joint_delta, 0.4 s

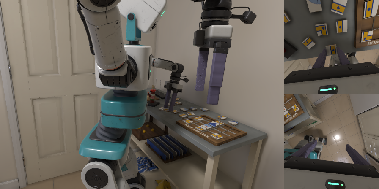R joints -1 126 30 117 -46 95 -141, 312 -311 319, 0 0 -100, 0 -100 0, 128. L joints 56 85 -64 135 93 -88 81, 264 312 56, -15 -9 -98, 54 -84 0, 44. Torso joints 365. Base. Camera 177 -799 433, -8 96 -26, 100 9 4

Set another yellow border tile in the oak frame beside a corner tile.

L591248459364470421614494 B500500500
